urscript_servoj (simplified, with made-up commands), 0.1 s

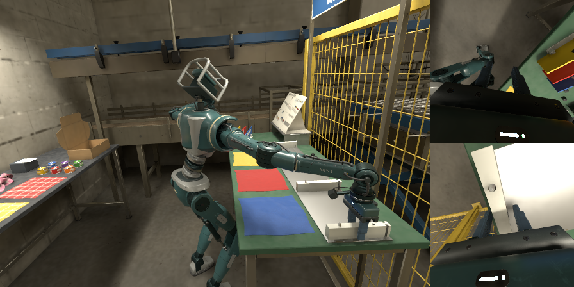R joints 110 97 -114 42 92 -86 -24, 190 -792 24, 1 2 -100, 51 86 2, 46. L joints 102 91 -82 131 104 -106 -59, 287 362 154, -1 -1 -100, 98 -18 -1, 42. Torso joints 353. Base. Camera -498 -1112 559, 45 84 -30, 87 -49 -7
right: servoj([1.9228, 1.6982, -1.9970, 0.7315, 1.6132, -1.4965, -0.4235])
right: rq_move(149)
left: servoj([1.7832, 1.5963, -1.4250, 2.2858, 1.8234, -1.8459, -1.0266])
left: rq_move(158)
set_torso([0.353])
set_base([0.000, 0.000, 0.0000])

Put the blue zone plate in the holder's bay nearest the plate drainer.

right: servoj([1.9376, 1.7102, -1.7945, 0.7742, 1.4478, -1.6425, -0.4106])
set_base([0.000, 0.000, 0.0001])
